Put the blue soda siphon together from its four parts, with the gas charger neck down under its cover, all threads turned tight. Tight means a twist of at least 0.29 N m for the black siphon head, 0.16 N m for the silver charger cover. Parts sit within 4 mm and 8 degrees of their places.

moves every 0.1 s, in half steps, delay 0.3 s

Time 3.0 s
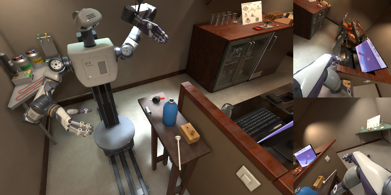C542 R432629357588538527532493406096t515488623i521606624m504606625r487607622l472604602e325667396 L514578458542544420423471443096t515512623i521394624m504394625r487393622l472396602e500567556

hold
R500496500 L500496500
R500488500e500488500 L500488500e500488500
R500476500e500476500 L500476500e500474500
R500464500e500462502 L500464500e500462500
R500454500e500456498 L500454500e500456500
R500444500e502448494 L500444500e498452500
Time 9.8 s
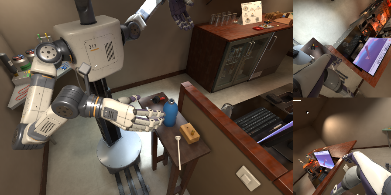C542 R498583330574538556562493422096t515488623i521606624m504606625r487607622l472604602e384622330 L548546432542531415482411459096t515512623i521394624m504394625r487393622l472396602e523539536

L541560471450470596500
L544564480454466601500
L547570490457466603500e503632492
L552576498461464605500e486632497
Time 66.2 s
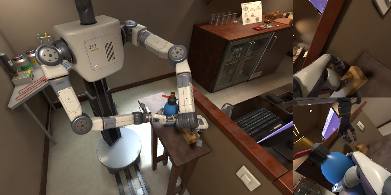C542 R533679415573508568568500427090t514497625i521604624m504599626r487600623l472605601e412650369 L564678375492594534404502473034t515478625i523429625m506428626r490460566l479461560e536590424

L497534512t500494500e499526510
L499526510i500504500m500506500
L498516506t500495500i500504500m500506500
Lt500495500i500504500m500506500
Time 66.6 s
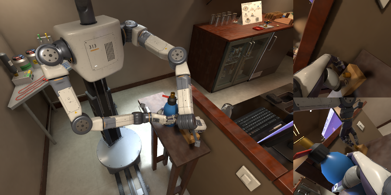C542 R533679415573508568568500427090t514497625i521604624m504599626r487600623l472605601e411650369 L563685378491594533404500473032t515477625i523430625m506429626r490460566l479461560e536594425

Li500504500m500506500
Lt500495500i500504500m500506500
Lt500495500i500504500m500506500
Lt500500499i500505500m500501499
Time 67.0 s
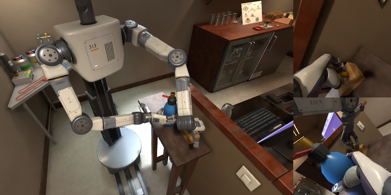C542 R533679415573508568568500427090t514497625i521604624m504599626r487600623l472605601e412650369 L563689379491594533404500473016t515469625i523436625m506438626r490460566l479461560e536597426

Lt500500499i500505500
Lt500495499i500501500m500504499
Lt501489498i500501499m500506499r500500499l500500499
Lt501485496i499503498m500507497r500500497l501500497
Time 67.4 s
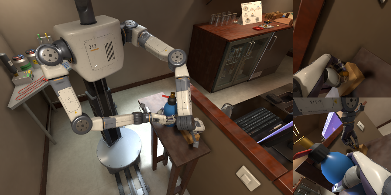C542 R533679415573508568568500427090t514497625i521604624m504599626r487600623l472605601e412650369 L563688379491594533404500473012t515468625i523440626m506441627r490460566l479461560e536597426

hold
L500494502i499505498m500507496r500500497l501499497
L500476502m500508497r500500497l501500497
L502460500t500488497r500500497l500500498
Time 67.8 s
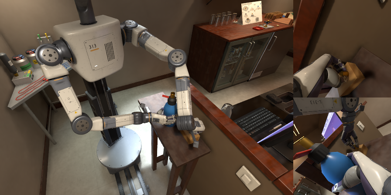C542 R533679415573508568568500427090t514497625i521604624m504599626r487600623l472605601e412650369 L563688379491594533404500473010t516467625i524441625m506442626r490460565l479461559e536597426

L502454500r500500497l500500498
L496452502498494502500
L488450503494486502500r500499497l500499498
L480452504490476503500
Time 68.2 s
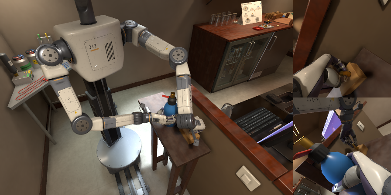C542 R533679415573508568568500427090t514497625i521604624m504599626r487600623l472605601e412650369 L563684379491594532404500473010t516466625i524441625m507442626r490460561l479461555e538594427

L475458508488470505500
L471464508487466507500t500487496r499499499l500499499
L471468510487464507500t500486495
L473470510490462505500t501485495i499506498m499509496r500499499l500499499
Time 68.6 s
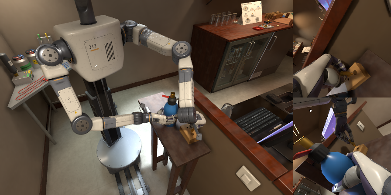C542 R533679415573508568568500427090t514497625i521604624m504599626r487600623l472605601e412650369 L560675380488595528406498465010t516466625i524441625m507442626r491459558l479460553e542588430

L475468510490462505500t501484495r500499499
L475468510490462505500m499510496
L475470510490464505500r500499499
L477470512492464505500t500489497i499504499m500508497
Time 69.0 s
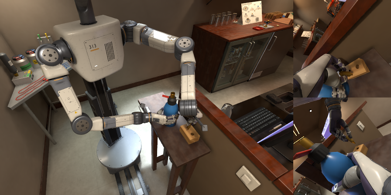C542 R533679415573508568568500427090t514497625i521604624m504599626r487600623l472605601e412650369 L553667381478597513420490441010t516466625i524441625m507442626r490458557l478458551e546584436

L477468512491462507500
L479466512494462505500t500488496i499505498
L479464512494462505500t500487496m499508496
L479464514496462506500t500486496
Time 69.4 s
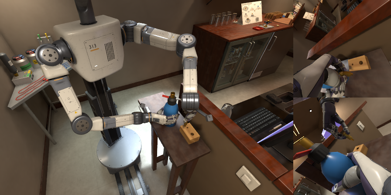C542 R533679415573508568568500427090t514497625i521604624m504599626r487600623l472605601e412650369 L548661383473596500438483423010t516466625i524440625m507442627r490457556l478458551e549582441

L481464516495462508500m499509496
Ri499479504 L481462516497462508500t500485495
L481462516498462506500i499506499
L482462519500462506500
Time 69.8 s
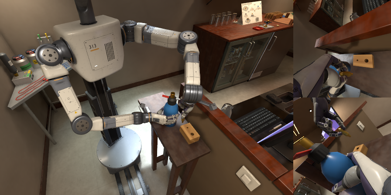C542 R533679415573508568568500427090t514497625i521604624m504599626r487600623l472605601e412650369 L544654385471595488462477410010t516466625i524441625m506442626r490457556l478458551e551580447

L482462521499462508500
L484460523501460508500t500485495i499507498
L484458523501462508500
L486458525503462508500
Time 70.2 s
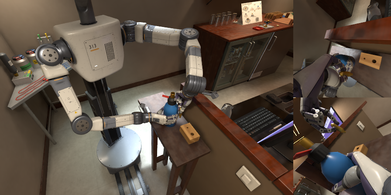C542 R533679415573508568568500427089t514497625i521604624m504599626r487600623l472605601e412650369 L541647387472594480484475405010t516466625i524441625m506442626r490457556l478458551e553579452

L486458527505462508500t500486496i499505498
L488458529507462509500t499487496m500508496
L487456531507464509500t499489496i499504498
L489456533507464509500t499488496
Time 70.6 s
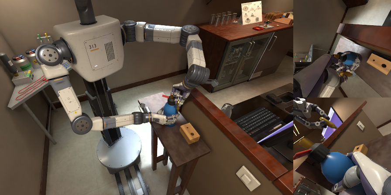C542 R533679415573508568568500427089t514497625i521604624m504599626r487600623l472605601e412650369 L537639392474593473512475404009t516466625i524441626m506442626r490457556l478458551e555577459

L491458537509464509500t500487496
L493460540511464511500t500486496i499505499
L495464542511464511500
L495470542511468509500t500485495i499505498
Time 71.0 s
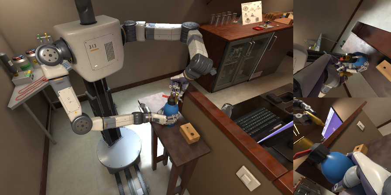C542 R533679415573508568568500427089t514497625i521604624m504599626r487600623l472605601e412650369 L535630398476593471538481409010t516467625i524441625m507442626r490457556l478458551e557574467

L497480540511472509500i499506498
L499492536511476509500
L501506532509480507500m499509496
L502516524508486505500e498500526
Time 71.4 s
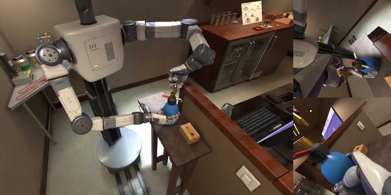C542 R533679415573508568568500427089t514497625i521604624m504599626r487600623l472605601e412650369 L534623406477593472560491420010t516466625i524441625m507442626r490457556l478458551e557573477

L501522516
L502520506502498502500
hold
L500504500
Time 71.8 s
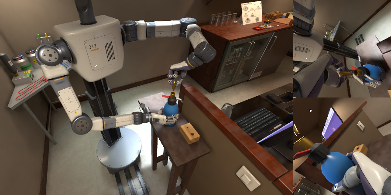C542 R533679415573508568568500427089t514497625i521604624m504599626r487600623l472605601e412650369 L534623413477594475572499430009t516466625i524441625m506442626r490457556l478458551e557573485

Lt499489497i499504499m500507497
hold
hold
L500502500504500496500m499507497
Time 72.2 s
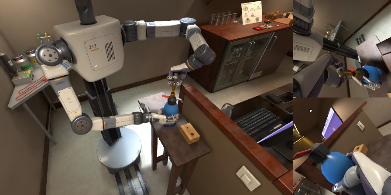C542 R533679415573508568568500427089t514497625i521604624m504599626r487600623l472605601e412650369 L534625414476594476572500430009t516466625i524441625m506442626r490457556l478458551e557574485

L498506500509500493500
Ri500478504r501493501 L496512498509500493500
L498518498506500495500
L500524500
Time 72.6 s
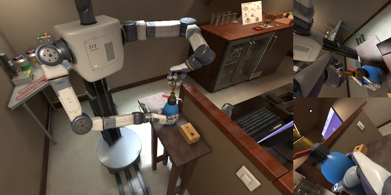C542 R533679415573508568568500427089t514497625i521604624m504599626r487600623l472605601e412650369 L533626414477594477572500430010t515467625i524441625m507442626r490457556l478458551e557574484

L500526502
L500526502
L500522500
L500520500
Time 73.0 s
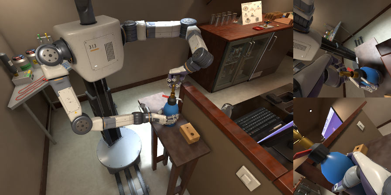C542 R533679415573508568568500427089t514497625i521604624m504599626r488601623l472605601e412650369 L533630414481596481572501430010t515467625i524441625m506442626r490457556l478458551e557575482

L500518500t500490498m500506498
L500514500t500496499i500501499m500502499
Lt500501500i500499500m500499500
Lt500503500i500497500m500497500
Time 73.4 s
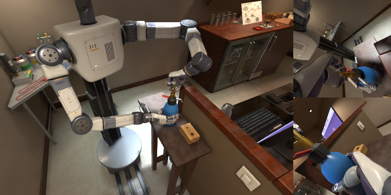C542 R533679415573508568568500427089t514497625i521604624m504599626r488601623l472605601e412650369 L533634414481596481572501430010t515467625i524441625m506442626r490457556l478458551e557576482

Lt500505500i500495501m500495500
Lt500512499i500487500m500486499r500502503l500500502
Lt500509499i500491500m500489499r500502506l500501503
Lt500505499m500494499r500501505l501503504
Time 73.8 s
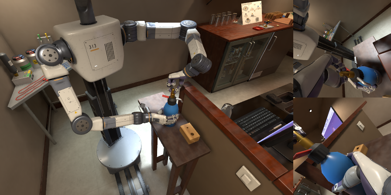C542 R533679415573508568568500427089t514497625i521604624m504599626r488601623l472605601e412650369 L533636414481596481572501430015t515469625i524439625m506439626r490457556l478458551e557577482

Lr500500503l501502505
Lr500500502l500500503
Lr500500502l500500503
Lr500500502
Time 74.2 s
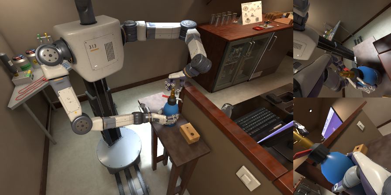C542 R533679415573508568568500427089t514497625i521604624m504599626r488601623l472605601e412650369 L533636414481596481572501430035t515478624i524429626m506428625r490459561l478460554e557577482

Lr500500502
Lt500499500r500500502l500500501
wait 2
L504480504
L507460507t500507500i499493500m500494500r500501501
L502446506498500504500t500508500i499492500m500493500
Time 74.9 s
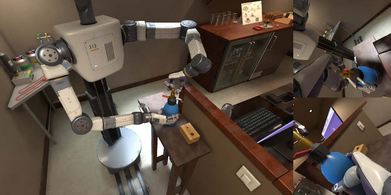C542 R533679415573508568568500427089t514497625i521604624m504599626r488601623l472605601e412650369 L533636414481596481572501430034t515478624i524429626m506428625r490459565l478461559e557577482

L490448505493502509500
L462464495487502517500i500498500
L437488487480502524500
L421510485477500530500e498518520
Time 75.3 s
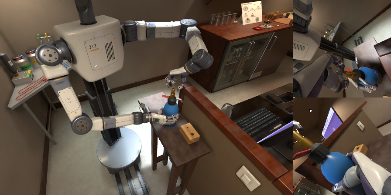C542 R533679415573508568568500427089t514497625i521604624m504599626r488601623l472605601e412650369 L534629414480596480572501430044t515483624i524423626m506424625r490460566l478461559e557575483

L419522489475496532500
L424530498477490532500
L429532504477486530500
L433536509478482528500
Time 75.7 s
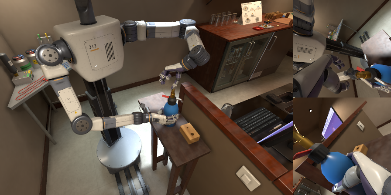C542 R533679415573508568568500427089t514497625i521604624m504599626r488601623l472605601e412650369 L522625412466589469571503430049t515485624i523421626m506421625r490460566l478461559e557576486

L437538511480478528500
L444540517482474527500
L450542522484472525500
L456544526486470521500
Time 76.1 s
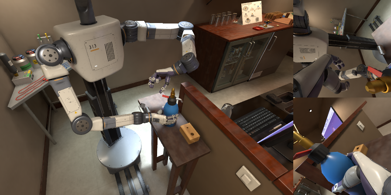C542 R533679415573508568568500427089t514497625i521604624m504599626r488601623l472605601e411650369 L506632412452572451577508436049t515485624i523421626m506421625r490460566l478461559e554584497

L461548531488468519500
L469552536493464517500
L475554540495464514500
L480560547499462512500
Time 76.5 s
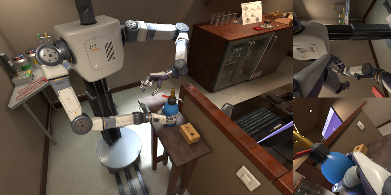C542 R533679415573508568568500427089t514497625i521604624m504599626r488601623l472605601e411650369 L497638415452560436585514449049t515485624i523421626m506421625r490460566l478461559e551588507

L484564551501462508500
Rt501535501r500493501 L487568557503462506500
L491570561506462504500
L495576566510462501500
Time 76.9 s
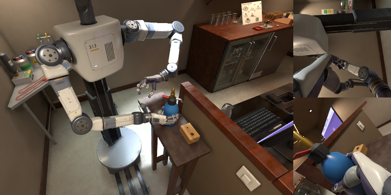C542 R533679415573508568568500427089t514497625i521604624m504599626r488601623l472605601e411650369 L491651423466553422594523475049t515485624i523421626m506421625r490460566l478461559e543588522

L499578566512464497500
L502582568514466495500
L505584567516470495500
L505580557514474495500
